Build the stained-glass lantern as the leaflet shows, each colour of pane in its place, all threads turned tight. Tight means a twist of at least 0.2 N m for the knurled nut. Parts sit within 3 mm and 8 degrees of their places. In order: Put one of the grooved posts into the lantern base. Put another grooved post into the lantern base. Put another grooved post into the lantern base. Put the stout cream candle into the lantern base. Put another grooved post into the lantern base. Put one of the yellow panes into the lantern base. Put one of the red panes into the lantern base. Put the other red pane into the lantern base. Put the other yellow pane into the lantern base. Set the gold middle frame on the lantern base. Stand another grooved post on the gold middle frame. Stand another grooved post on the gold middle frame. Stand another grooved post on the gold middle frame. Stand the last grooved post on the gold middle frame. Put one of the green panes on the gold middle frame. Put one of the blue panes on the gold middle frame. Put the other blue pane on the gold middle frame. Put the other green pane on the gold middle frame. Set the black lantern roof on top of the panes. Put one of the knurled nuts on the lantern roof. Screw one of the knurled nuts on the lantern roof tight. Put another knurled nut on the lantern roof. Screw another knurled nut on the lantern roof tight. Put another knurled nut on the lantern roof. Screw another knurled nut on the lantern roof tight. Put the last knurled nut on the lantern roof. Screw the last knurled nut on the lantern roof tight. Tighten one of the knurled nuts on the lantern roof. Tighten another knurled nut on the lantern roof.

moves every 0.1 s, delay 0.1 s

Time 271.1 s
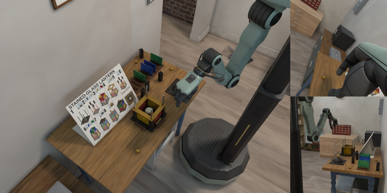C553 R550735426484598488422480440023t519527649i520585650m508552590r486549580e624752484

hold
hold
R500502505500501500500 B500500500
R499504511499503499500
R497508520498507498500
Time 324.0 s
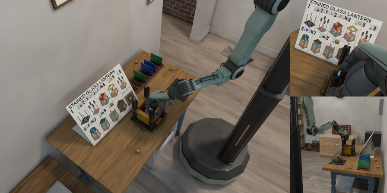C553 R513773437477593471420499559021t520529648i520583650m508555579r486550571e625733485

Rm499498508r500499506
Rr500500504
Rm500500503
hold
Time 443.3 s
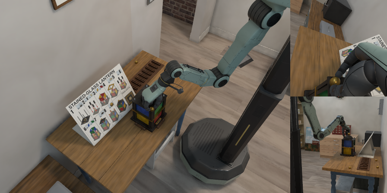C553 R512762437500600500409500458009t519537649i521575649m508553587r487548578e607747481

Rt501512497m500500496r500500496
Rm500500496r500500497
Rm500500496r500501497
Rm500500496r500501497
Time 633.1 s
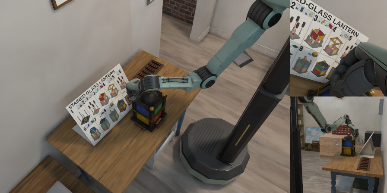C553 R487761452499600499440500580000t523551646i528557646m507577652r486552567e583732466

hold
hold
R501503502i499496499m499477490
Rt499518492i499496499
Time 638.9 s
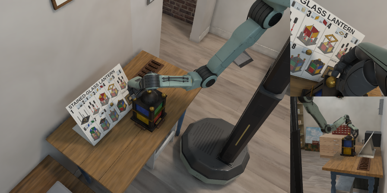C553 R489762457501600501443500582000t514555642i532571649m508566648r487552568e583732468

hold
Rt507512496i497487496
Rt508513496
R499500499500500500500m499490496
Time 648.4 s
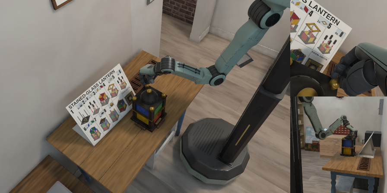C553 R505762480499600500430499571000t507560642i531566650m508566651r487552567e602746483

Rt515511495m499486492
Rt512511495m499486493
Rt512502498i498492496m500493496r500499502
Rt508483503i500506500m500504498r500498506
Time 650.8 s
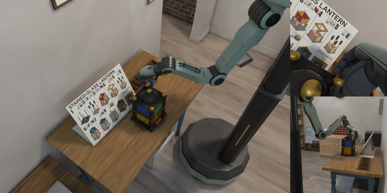C553 R505762478502600500419502558028t520534648i530581650m508581650r487548580e603746483

R502504501499461500500t500494501
R502504501499461501500t498494501
R501504500499462501500i501498500
R502504499500462500500t496496500i501495499
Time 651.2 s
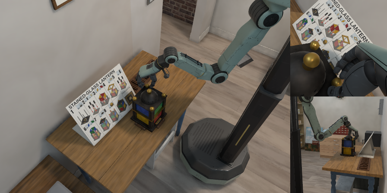C553 R505762478501600500400501504034t523531649i530586651m508581650r487548580e608748489

R503505498499462500500t496498500i501494499
R504504496499472500500t497505500i501493499m500496500
R505503495i502495499m500495500
R506503493499496499500t500506500m500495500
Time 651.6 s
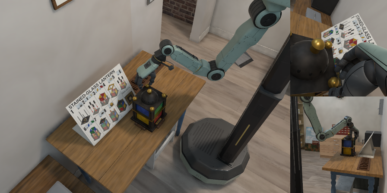C553 R504763479500600501407500462035t519531649i528590651m508579650r487548580e605747494

Rt500500499i503496499m500495500
Ri503497499m500495500
Ri503497499m500495500
Ri503499499m500495500
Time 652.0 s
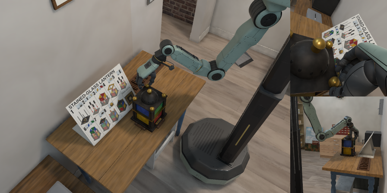C553 R504763479500600500407500462032t519531648i527592650m508572650r487548580e605748494

R505502494t501499500i503500500m500495500
Ri503500500m500495500
Rt501505499i503497500m500496498r500500499
Rt501516496i502491499m500492495r500500497
Rt502526493i502486498m499488493r500500496
Rt503526492i502485497m499486492r500500496
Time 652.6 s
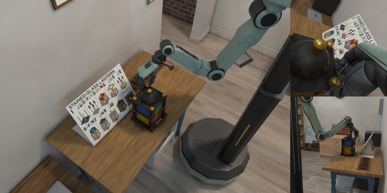C553 R504763479500600500408500462030t519533648i527594650m508570651r487548579e605748494

Rm500487493r500500496
Ri502484498r500500497
Rr500501497
Rr500501497
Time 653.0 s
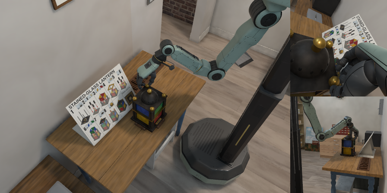C553 R504763480499600500408500462027t520535648i528595650m508569650r487548573e606748494

Rr500501497
Rr500501497
hold
Rr500501498
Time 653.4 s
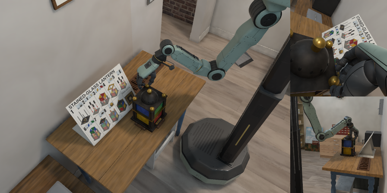C553 R504763480499600500408499462027t519535648i528594650m508569650r487550570e606748494

Rr500502499
hold
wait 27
R504502492500509498500
R504502492500524497500
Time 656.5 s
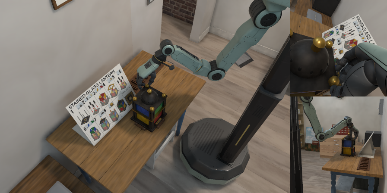C553 R504763480499600500408499462027t519536648i528594650m508569650r487552568e606748494

R504502492499533498500
R503502492500535499500t506522493
R502501493500536498500
R501502493500538498500t509520494i500495499m498482493
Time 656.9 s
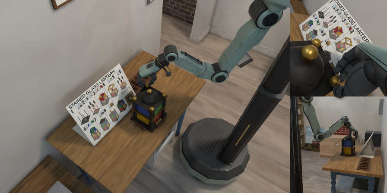C553 R505763480500600500400500507016t513541646i530582649m509571650r487552568e609749490

R500502493500539499500
R501502493500539499500
R501503493500530499500
R501504493500514498500
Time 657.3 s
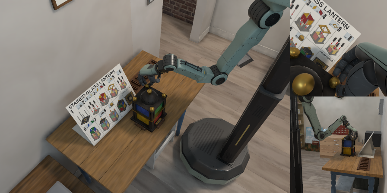C553 R505762480500600500421500561012t507544645i530577648m508573651r487552568e605747484

hold
Rt516516495m499479490
R500505494499501498500
hold
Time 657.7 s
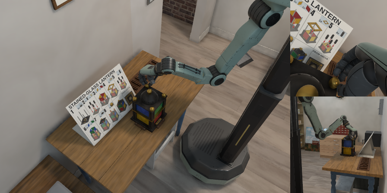C553 R505762479500600501429499570011t506545644i530577648m509574653r487552568e603746482

hold
R499501498500500500500
hold
hold
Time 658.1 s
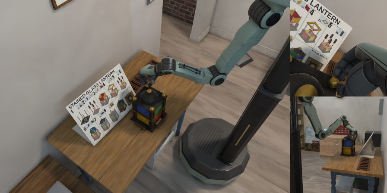C553 R506762480499600502429498570011t507545644i530576648m511574652r487552568e603746483

hold
hold
hold
hold
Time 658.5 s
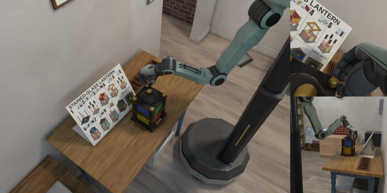C553 R506762480499600501429498570011t508545644i530576648m511574652r487552568e603746483

R499500499500500500500
hold
Rt513516495
hold
Rt512514496m496482491
R499500498t511506499i500502501m497490495r500498504
Rt508494503i501503502m498502498r500497508
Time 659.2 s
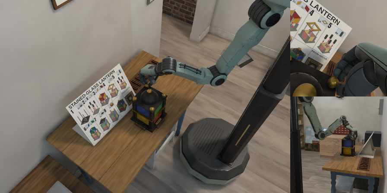C553 R506762480498600502428498570011t508545645i530576648m510573652r487552568e604746483

Rt507488503i501504502m499507497r500500508
Rt508487503m499509498r500499507
Rt511490502m500506499r500499505
Rt509494501m500502500
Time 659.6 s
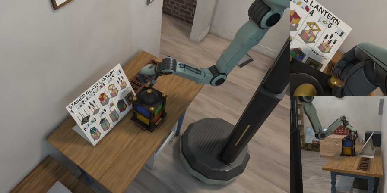C553 R506762480499600501429498570027t515533648i531580650m508579649r487550577e603746483

Rt506497501
hold
Rt500500501
Rt499501500
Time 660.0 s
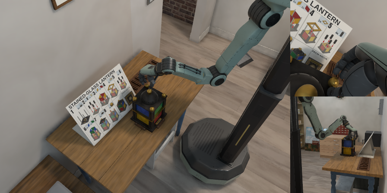C553 R505762480499600501429498570033t523529649i531581650m508581649r487549580e603746483

Rt498501500
hold
R500499500t498502499
R499495500t497502499
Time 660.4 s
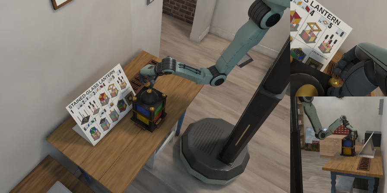C553 R505762480499600501429499570032t522530649i531581650m508581649r487549580e603746483

R499488498500498499500
R500480496500492499500
R500475494500487500500
R501475493499484500500
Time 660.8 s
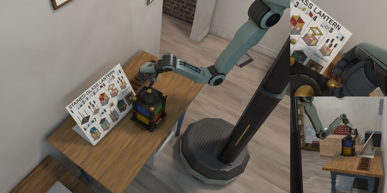C553 R505756478500600501423499564031t519531648i531581650m508581649r487549580e601745482

R501476493499482500500
R501478491500482500500
R501480489500483500500
R502483488499483499500
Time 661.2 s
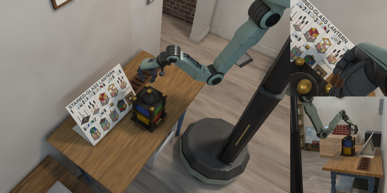C553 R506745474499600501409499541031t519531648i531581650m508581649r487549580e599744483

R502487487499482499500
R502490485499482500500
R503492482499482500500
R503495480499483500500
